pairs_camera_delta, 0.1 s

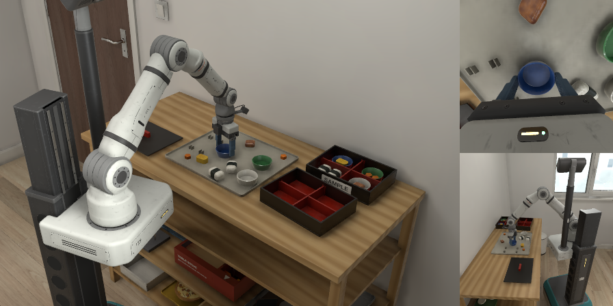R -18 -18 2044, 0 86 52, 59 42 -69, 75. Base. Camera 1073, 0 -86 -52

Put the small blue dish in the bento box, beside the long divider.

position x=+0 y=+0 z=+0 rotation rx=+0.0 ry=-0.4 rz=-0.2 grip=-3 | base forward=+0 left=+0 turn_left=+0.0
